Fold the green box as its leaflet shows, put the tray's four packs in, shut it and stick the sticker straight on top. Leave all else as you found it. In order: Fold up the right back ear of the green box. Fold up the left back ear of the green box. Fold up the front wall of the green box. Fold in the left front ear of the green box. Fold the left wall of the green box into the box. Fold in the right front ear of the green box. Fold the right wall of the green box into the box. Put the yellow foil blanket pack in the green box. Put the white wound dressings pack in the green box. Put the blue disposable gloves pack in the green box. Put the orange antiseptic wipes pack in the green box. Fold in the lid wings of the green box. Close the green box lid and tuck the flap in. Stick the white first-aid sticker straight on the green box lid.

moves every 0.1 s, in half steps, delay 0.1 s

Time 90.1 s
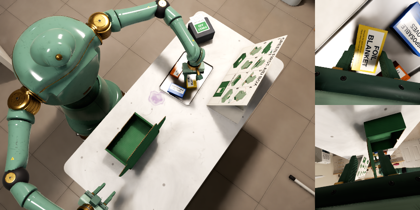C573 R446794246546565561420500560045e362760255 L544836389500599483400499494053e502773458

L498460496
L484438482500496500500
L465428462500490500500e507468490
L444444437500484500500
L428462417500480500500
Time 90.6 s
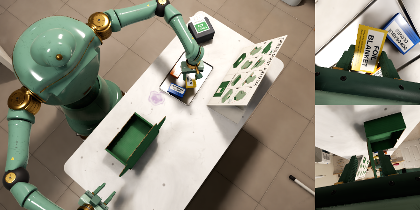C573 R446794246546565561420500560045e362760255 L541825385501598483401500490053e503769457

L421472407502478501500
L419474406501476503500
L417474405499476502500
L418474408500476500500
L418474408500476500500
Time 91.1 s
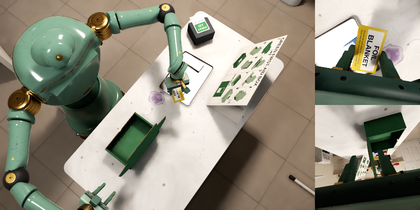C573 R446794246546565561420500560045e362761255 L521817361505599484405500469053e508764442

L419476406500476500500e502462405
L417480405499476502500
L419488406499476502500
L419496406498476499500
L419498406498476499500
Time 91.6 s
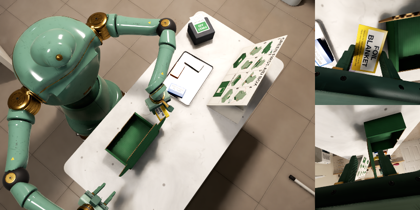C573 R446794246546565561420500560045e362761255 L498812335508599486414500449053e507755415

L416500406498476499500
L417500405498476499500
L418500403498476499500
L417500402497476501500
L417500405497476501500
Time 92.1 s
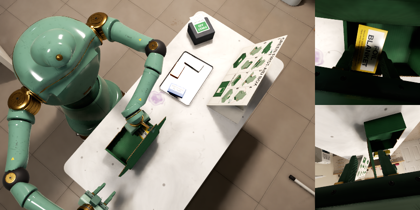C573 R446794246546565561420500560045e362760255 L476812310512599489428501431053e494750384

L423500411497476501500
L452498443498486499500
hold
hold
hold
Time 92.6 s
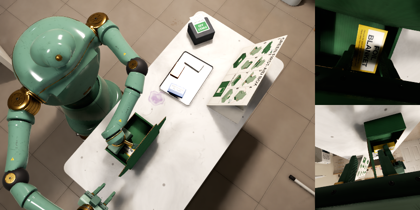C573 R446794246546565561420500560045e362761255 L461812292514599490440501420053e477751366

hold
hold
L499536502
L499570502
L497582501499502502500
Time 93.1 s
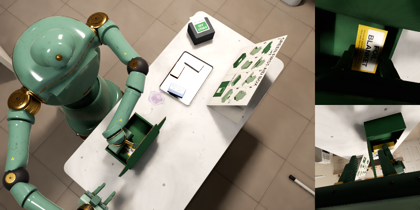C573 R446794246546565561420500560045e362760255 L461815292514599490439500420053e477752366

L500572500
L499558502
L499544502
L499532502
L499524502500500500514
